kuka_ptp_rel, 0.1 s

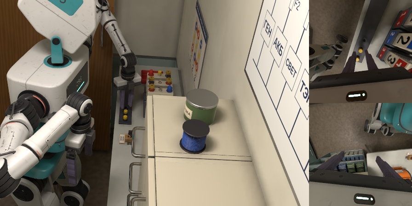R joints 112 74 -80 140 -62 105 -110, 261 -270 288, 0 0 -100, 0 100 0, 128. L joints 21 108 -53 138 77 -57 -6, 234 395 71, 0 0 -100, 73 68 0, 34. Torso joints 394. Base. Camera 626 -1148 1253, -13 80 -59, 97 22 9

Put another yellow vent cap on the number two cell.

R: PTP_REL {A1 0.01, A2 -0.18, A3 -0.01, A4 -0.07, A5 0.02, A6 0.00, A7 0.11}
L: PTP_REL {A1 -1.16, A2 -1.63, A3 -1.14, A4 -1.03, A5 -2.55, A6 0.88, A7 0.84}
